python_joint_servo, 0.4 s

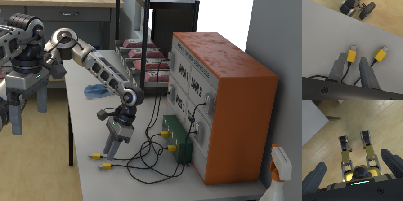R joints 148 15 -94 87 146 -102 77, 279 -9 330, 0 0 -100, 0 -100 0, 110. L joints -32 130 15 100 -41 76 48, 365 334 56, -28 -19 -94, -56 83 0, 29. Torso joints 240. Base. Camera 720 -813 782, -18 90 -40, 97 22 7
right.servo_j([2.584, 0.253, -1.646, 1.526, 2.553, -1.780, 1.345])
right.gripper.move(0.110)
left.servo_j([-0.560, 2.276, 0.255, 1.753, -0.723, 1.333, 0.835])
left.gripper.move(0.029)
torso.move(0.240)
base.move(0.000, 0.000, 0.000)

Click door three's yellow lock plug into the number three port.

left.servo_j([-0.591, 2.276, 0.252, 1.758, -0.734, 1.298, 0.837])
